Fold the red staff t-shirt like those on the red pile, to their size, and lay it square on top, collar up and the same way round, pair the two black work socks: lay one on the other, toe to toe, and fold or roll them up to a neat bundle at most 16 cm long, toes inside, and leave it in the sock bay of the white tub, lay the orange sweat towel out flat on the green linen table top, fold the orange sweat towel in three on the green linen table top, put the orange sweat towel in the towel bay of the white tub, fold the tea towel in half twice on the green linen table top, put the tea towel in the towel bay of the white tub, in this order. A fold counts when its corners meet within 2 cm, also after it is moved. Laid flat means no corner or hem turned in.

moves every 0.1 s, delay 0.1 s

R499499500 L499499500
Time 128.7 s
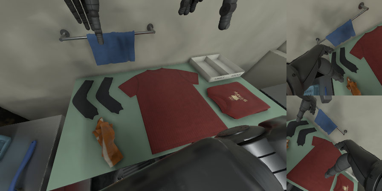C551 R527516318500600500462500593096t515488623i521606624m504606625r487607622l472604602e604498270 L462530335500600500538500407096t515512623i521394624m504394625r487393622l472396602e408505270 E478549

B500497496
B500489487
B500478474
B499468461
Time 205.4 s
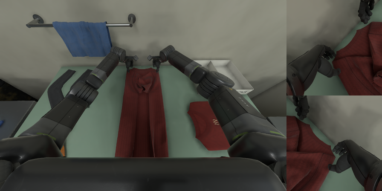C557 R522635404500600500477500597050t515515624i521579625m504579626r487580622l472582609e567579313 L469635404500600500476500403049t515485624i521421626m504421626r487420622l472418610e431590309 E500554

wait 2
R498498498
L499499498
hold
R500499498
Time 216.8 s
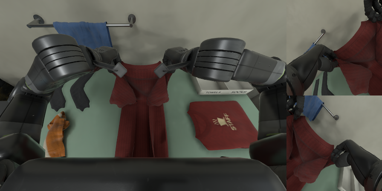C556 R522573330499596529477471593000t517546621i521558625m504556625r487552622l472553609e602559301 L468573330500596529476528407000t519456622i524442626m504443625r487450622l472448609e396576302 E500554

hold
hold
hold
hold
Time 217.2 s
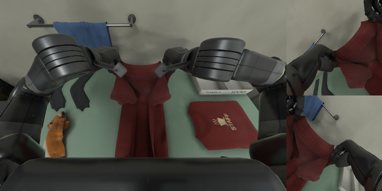C556 R522573330499596529477471593000t517546621i521558625m504556625r487552622l472553609e602559302 L468573330500596529476528407000t519456622i524442626m504443625r487450622l472448609e396576302 E500554

hold
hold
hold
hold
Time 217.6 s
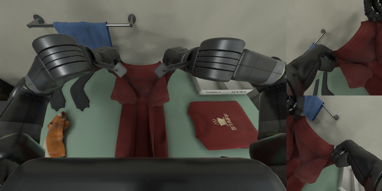C556 R522573330499596529477471593000t517546621i521558625m504556625r487552622l472553609e602559302 L468573330500596529476528407000t519456622i524442626m504443625r487450622l472448609e396576302 E500554

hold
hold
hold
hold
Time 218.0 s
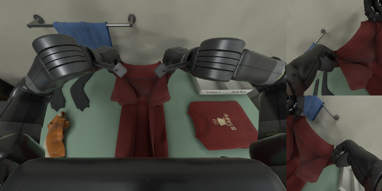C556 R522573330499596529477471593000t517546621i521558625m504556625r487552622l472553609e602559302 L468573330500596529476528407000t519456622i524442626m504443625r487450622l472448609e396576302 E500554

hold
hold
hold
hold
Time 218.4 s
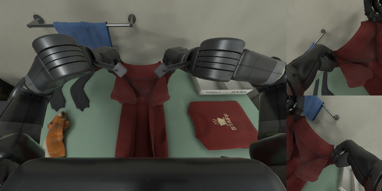C556 R522573330499596529477471593000t517546621i521558625m504556625r487552622l472553609e602559302 L468573330500596529476528407000t519456622i524442626m504443625r487450622l472448609e396576302 E500554

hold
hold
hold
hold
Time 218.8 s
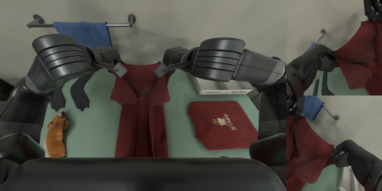C556 R522573330499596529477471593000t517546621i521558625m504556625r487552622l472553609e602559302 L468573330500596529476528407000t519456622i524442626m504443625r487450622l472448609e396576302 E500554

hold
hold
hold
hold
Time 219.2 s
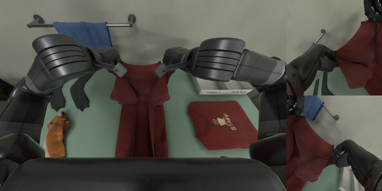C556 R522573330499596529477471593000t517546621i521558625m504556625r487552622l472553609e602559302 L468573330500596529476528407000t519456622i524442626m504443625r487450622l472448609e396576302 E500554

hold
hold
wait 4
L499499500
R500498500 B499500500
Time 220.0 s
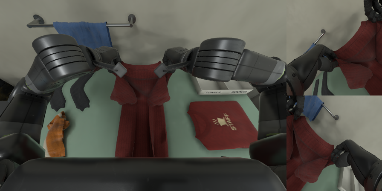C556 R522573330499596529477471593000t517546621i521558625m504556625r487552622l472553609e602559302 L468573330500596529476528407000t519456622i524442626m504443625r487450622l472448609e396576302 E500554

R500498501 L499499501 B498500500
R500498502 L500499502 B497500500
R500499502 L500498502 B496500500
R500499503 L500499503 B495500500
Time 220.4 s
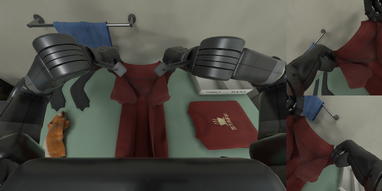C557 R522573331499596529477471593000t517546621i521558625m504556625r487552622l472553609e602559301 L467573331500596529476528407000t519456622i524442626m504443625r487450622l472448609e396576301 E500554

R500499504 L500499504 B495500500
R500499505 L500499506 B494500500
R500500507 L500499507 B493500500
R500499508 L500499508 B492500500
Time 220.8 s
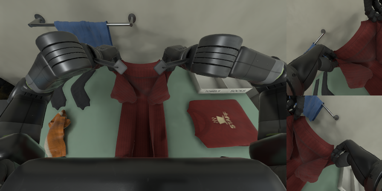C556 R521573333499596529477471593000t517546621i521558625m504556625r487552622l472553609e603559301 L467573333500596529476528407000t519456622i524442626m504443625r487450622l472448609e395576301 E500554

R500499508 L500498507 B491500500
R500499509 L500498509 B490500500
R500499509 L500498509 B489500500
R500499510 L500499511 B489500500
